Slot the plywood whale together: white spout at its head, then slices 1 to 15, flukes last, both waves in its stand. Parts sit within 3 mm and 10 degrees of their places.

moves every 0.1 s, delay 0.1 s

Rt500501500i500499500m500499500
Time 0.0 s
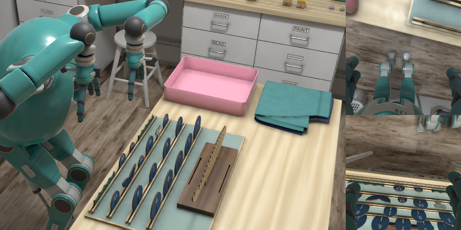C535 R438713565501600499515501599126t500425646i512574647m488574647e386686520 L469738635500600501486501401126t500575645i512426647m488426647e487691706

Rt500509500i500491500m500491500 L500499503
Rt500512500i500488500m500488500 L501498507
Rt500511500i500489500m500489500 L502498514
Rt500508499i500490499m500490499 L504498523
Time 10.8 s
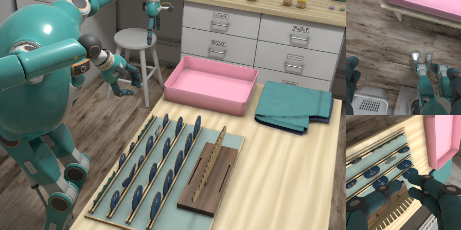C535 R471705581549579537548441564013t500485645i512514646m488514646e378670522 L481723716500600501486501401126t500575645i512426647m488426647e452691779

R480497500497502514500
R480495499496502513500
R480495498495502512500
R481494497494501511500
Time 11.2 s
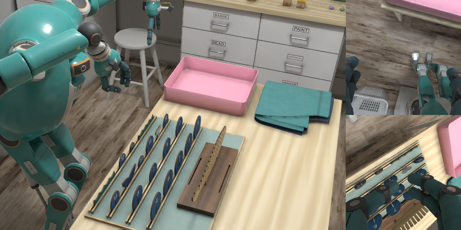C535 R461704581532589531561455565013t500485645i512514646m488514646e383671521 L481723716500600501486501401126t500575645i512426647m488426647e451691779

R482494496494501511500
R482493496494502510500
R483492495493502509500
R484492494493501508500
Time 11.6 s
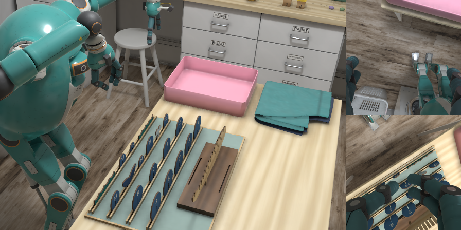C535 R453701579519596522569471567013t500485645i512514646m488514646e387670521 L481723716500600501486501401126t500575645i512426647m488426647e451691779

R486493494494501507500e506496502
R487493494494502506500e505495502
R488492495494501506500e506496502
R489493495494501505500
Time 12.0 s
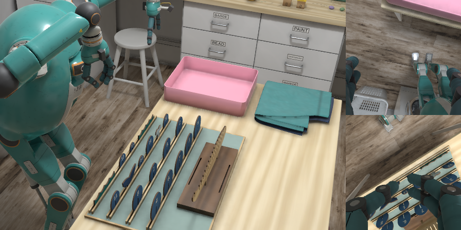C535 R446698576509599513573485567013t500485645i512514646m488514646e390669521 L481723716500600501486501401126t500575645i512426647m488426647e451691779

R490493495494501504500
R491493495495501503500
R493495495496501503500
R494495496496501503500
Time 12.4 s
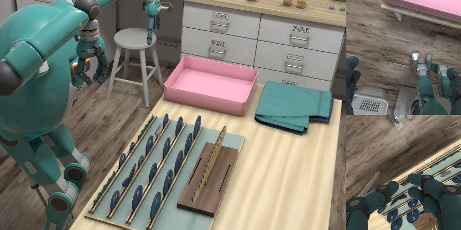C535 R442695574504600505574494567013t500485645i512514646m488514646e392668522 L481723716500600501486501401126t500575645i512426647m488426647e452691779

R495496497497500502500
R496497498498500501500
R497498498498501501500
hold
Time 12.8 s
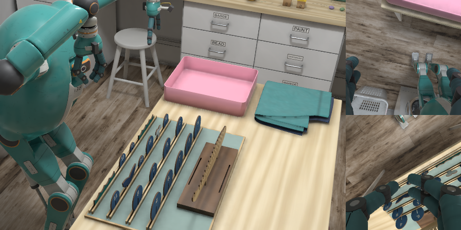C535 R439694572501600501575499566013t500485645i512514646m488514646e393667522 L481723716500600501486501401126t500575645i512426647m488426647e452691779

hold
hold
B504499497
B515498490
B529496479
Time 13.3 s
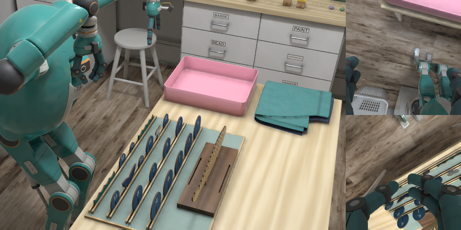C535 R439693572500600500576500566013t500485645i512514646m488514646e394667522 L482723716500600501485501401126t500575645i512426647m488426647e452691778

B543493469
B552491463
B554491462
B551491464
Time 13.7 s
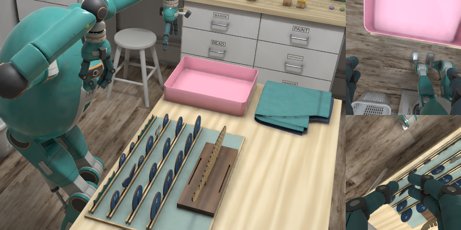C535 R448694562500600500581500559013t500485645i512514646m488514646e399667516 L503723702500600501477501403126t500575645i512426647m488426647e478691766

B543493469
B531495477
B516497488
hold
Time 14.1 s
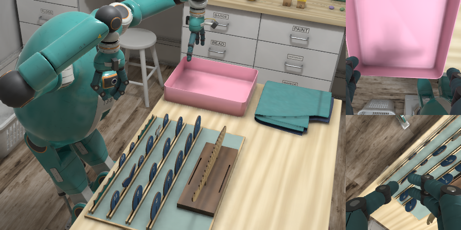C535 R458694549500600500586500551013t500485645i512514646m488514646e404667509 L526723683499600501468501405126t500575645i512426647m488426647e507691750

hold
hold
hold
hold
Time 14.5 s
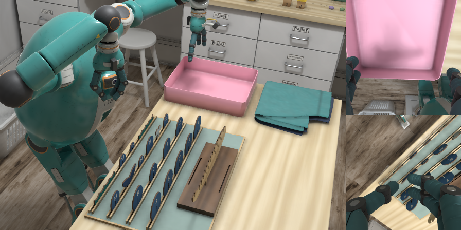C535 R457693549500600500586500550013t500485645i512514646m488514646e404667508 L525723682500600501467501405126t500575645i512426647m488426647e508691749

hold
hold
hold
hold
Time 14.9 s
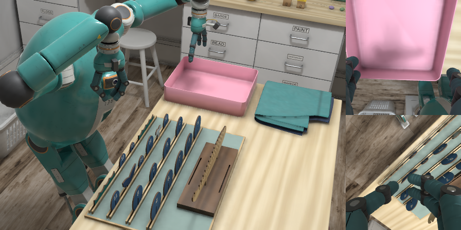C535 R458694548500600500586500550013t500485645i512514646m488514646e404667508 L526723682500600501467501405126t500575645i512426647m488426647e508691749

R501501501
R504506505500503500500
R509514512500507500500
R516524520500511500500
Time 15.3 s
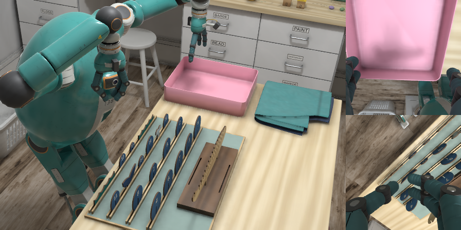C535 R458694549500600500587500550013t500485645i512514646m488514646e405667508 L526723682500600501467501405126t500575645i512426647m488426647e508691749

R522532527500514500500
R524535530499516500500
R525537531500517500500
R525536531500517499500
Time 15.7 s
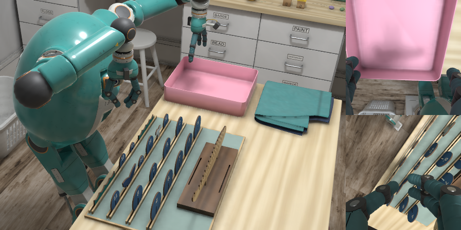C535 R467708560500600499595501530013t500485645i512514646m488514646e418667508 L526723682500600501467501405126t500575645i512426647m488426647e508691749

R525537531500518499500e544504509
R525537531500518499500e544503513
R525537532500517499500e546507514
R525535531500517499500
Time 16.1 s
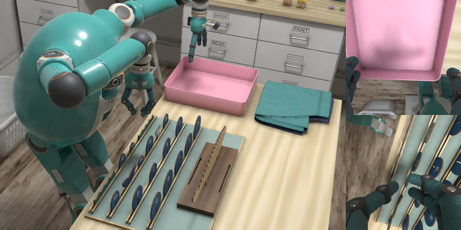C535 R479724574500600499600500504013t500485645i512514646m488514646e438669512 L526723682500600501467501405126t500575645i512426647m488426647e509691749

R525535530500517499500
R524535529500516499500
R521531526500515499500
R515523520500511500500
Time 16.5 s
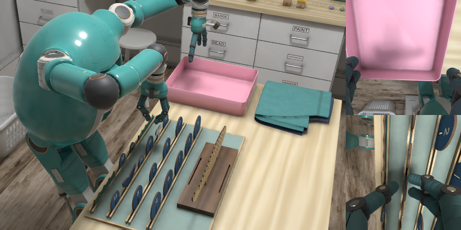C535 R490740588500600499598500479013t500485645i512514646m488514646e458675521 L526723682500600501467501405126t500575645i512426647m488426647e508691749

R510514513501507499500
R505507505
R501502501500501500500
hold
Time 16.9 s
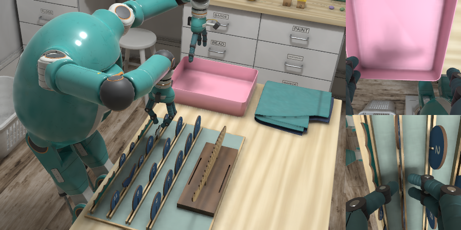C535 R495747594500600500595500468013t500485645i512514646m488514646e465679526 L526723682500600501467501405126t500575645i512426647m488426647e509691749

hold
R497502499501500498500
R494504499502500497500
R496507499502500498500
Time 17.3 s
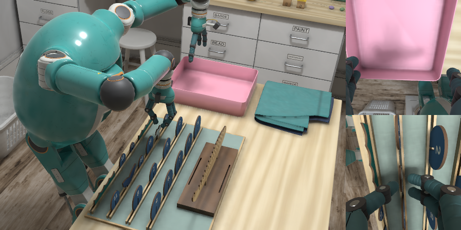C535 R494747594501600500595499467013t500485645i512514646m488514646e465679526 L526723682500600501467501405126t500575645i512426647m488426647e508691749

R499510500
R500512500
R500511500t500504500i500497500m500497500
R500508500t500505500i500496500m500496500
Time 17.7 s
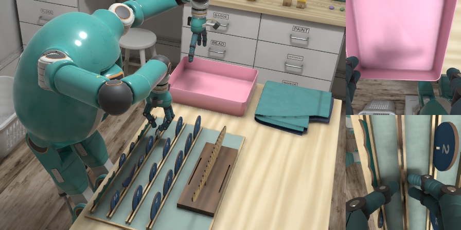C535 R493751594502600502594498467013t500485645i512514646m488514646e464681524 L526723682500600501467501405126t500575645i512426647m488426647e508691749

R500505500t500505500
R500503500t500505500i500496500m500496500
Rt500505500i500496500m500496500
Rt500505500i500496500m500496500
